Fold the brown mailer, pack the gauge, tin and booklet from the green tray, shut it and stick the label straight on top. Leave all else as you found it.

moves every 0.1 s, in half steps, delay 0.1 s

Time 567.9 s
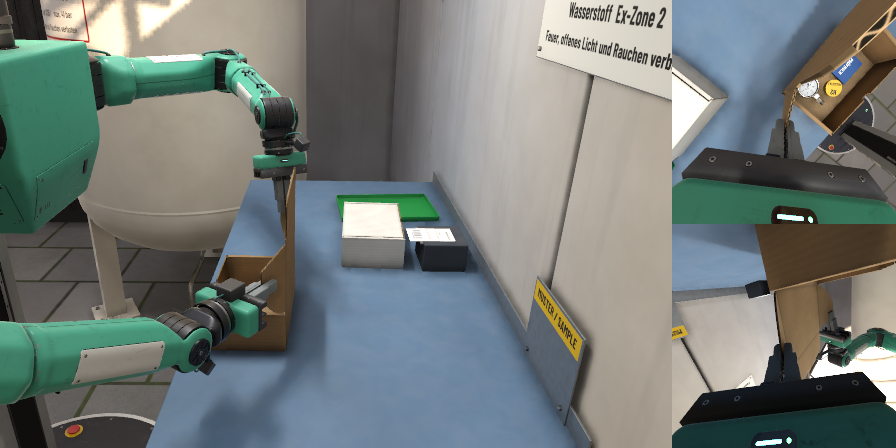C524 R474622454555504583417500555003e398578339 L472619531510598482416499446003e425555624

R488494512502536498500 L484500490502462500500
R488492516500546498500e520540524 L482498486500454500500
R488494518500554498500e538552538 L482498482500446502500
R490498520500562500507e550576562 L484500476502440502500
R490500522500566500500e556598588 L486500472502434500500
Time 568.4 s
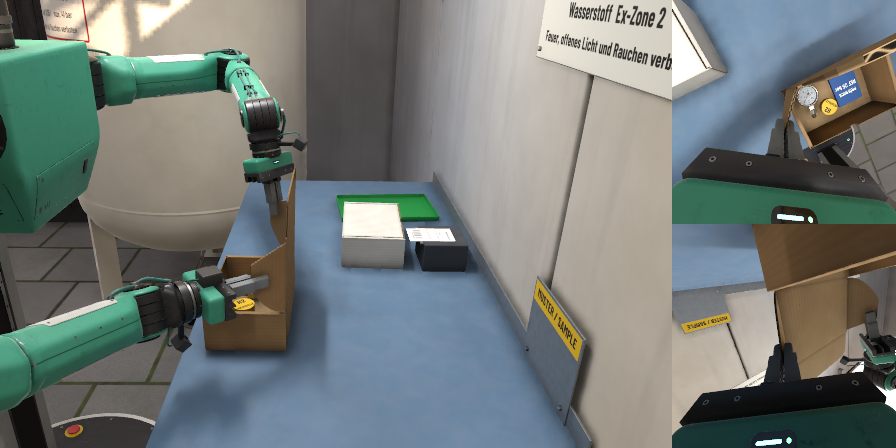C524 R471621457584504555445500584003e397591344 L468619527516598488445498417003e428555621

R486502524500568500500e554614612 L482502470500432496500
R482504524500568500500e542618630 L478508470500432488500
R476510518500546500500e520584598 L474514480498454480500
R474514506502520500500 L470520494498482474500
R472522500 L464530500498496470500e498526500
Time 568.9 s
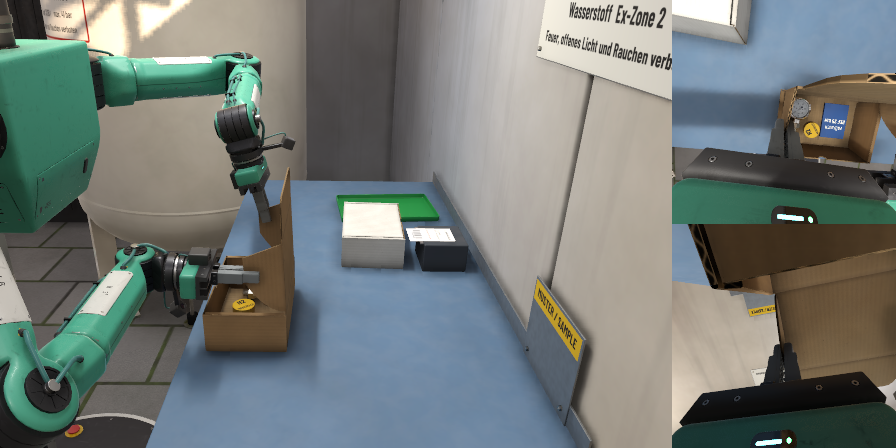C524 R467623463600504501499501600003e408618371 L463620520529596500498500400003e436556611

R472528500 L462536502498498466500e498534498
R474532500 L466542502498498464507e502544490
R478536500 L470546502498500464500
R484534500 L474544502498500468500
R490528500 L482538502498500474500
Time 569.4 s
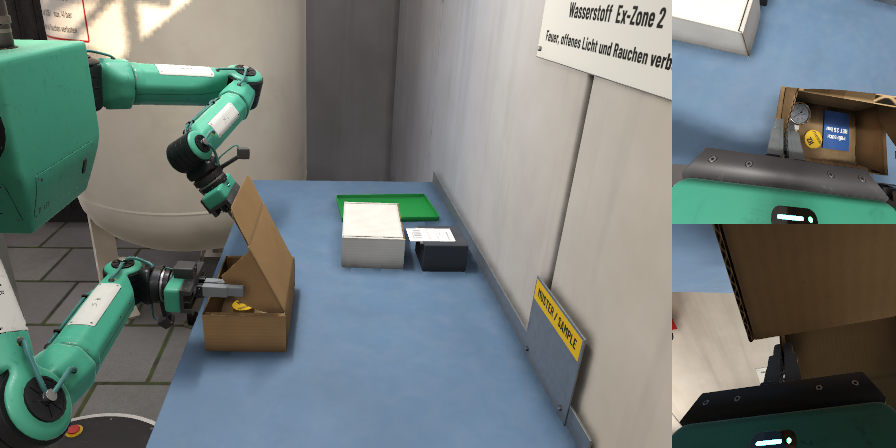C524 R460632463600503499501501600003e404622372 L455628520560580500500500400003e437566609

R494516500 L488526502498500486500
L494514502498500498515
hold
R498498500 L498500502500500502500
hold
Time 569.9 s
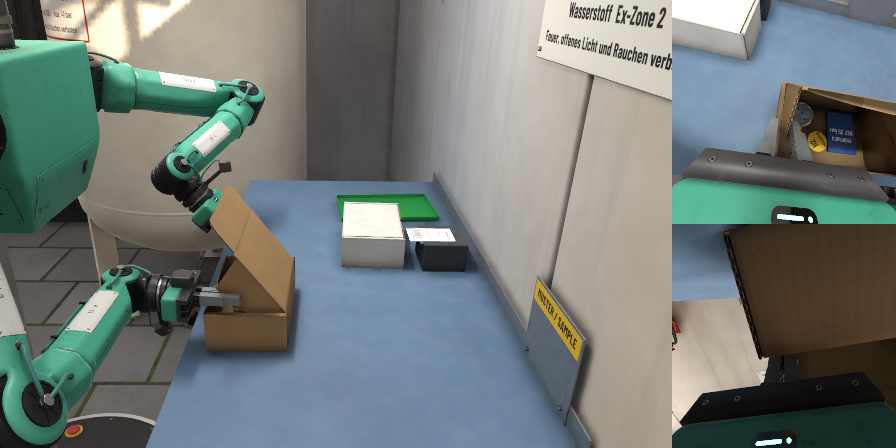C524 R458636463600504499501500600003e402624372 L453634520570572499500499400018e437573607

hold
R498500500500500498490 L480494498500500510500
L460492496502498522500e508486496
L436490492502498538500e508486494
L420484486500502552500e506478494
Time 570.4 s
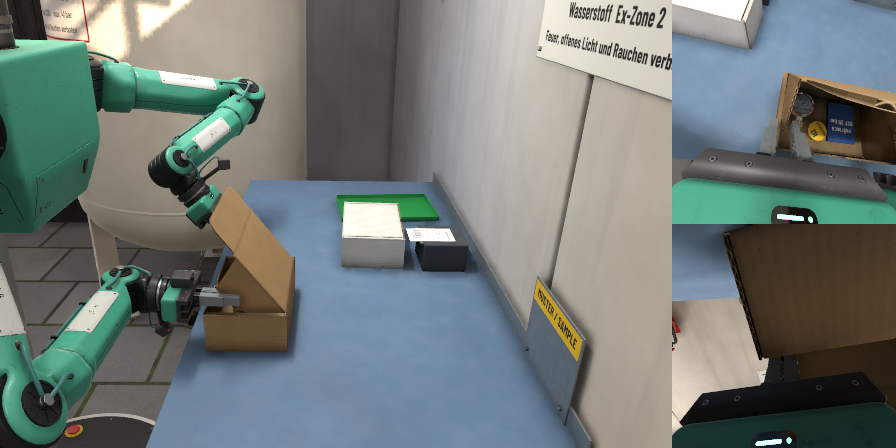C524 R458636463600504499501500600002e402624372 L447633519560580501501500400018e438572607

L424454472504510558500
L440420456508520558500
L464396450512544552500
L486382452512568542500
L504380450508586532500
